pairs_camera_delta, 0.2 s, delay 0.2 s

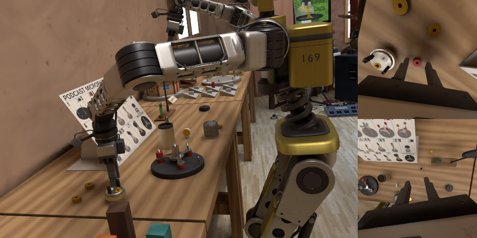R -45 -286 1378, -21 94 27, -2 -28 96, 35. L -187 173 962, 13 95 28, -9 -27 96, 42. Base. Camera 1256, -13 -95 -28

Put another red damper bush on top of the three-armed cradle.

R: position x=+0 y=+0 z=+0 | L: position x=+2 y=+13 z=+3 rotation rx=+0.2 ry=-0.1 rz=+0.1 | base forward=+0 left=+0 turn_left=+0.0
